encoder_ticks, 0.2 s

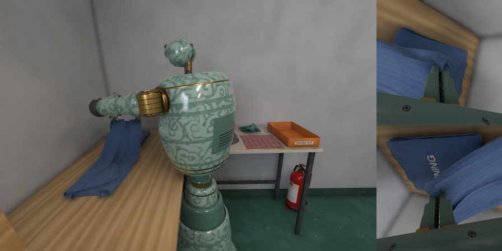R joints 97 7 -98 87 82 -94 67, 577 22 1017, 59 -1 -80, -59 68 -44, 4. L joints 89 23 -85 70 -142 72 80, 700 128 1014, 59 -9 -80, 57 -65 50, 4. Torso joints 345. Base. Camera -556 661 1357, 66 -68 -31, -73 -68 -4
3151,2130,935,3041,2982,979,2814,4,3063,2308,1077,2840,438,2868,2963,4,345,0,0,2048

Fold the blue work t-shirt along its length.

3181,2138,938,3043,3008,969,2801,0,3085,2292,1083,2822,447,2881,2950,0,346,0,0,2048
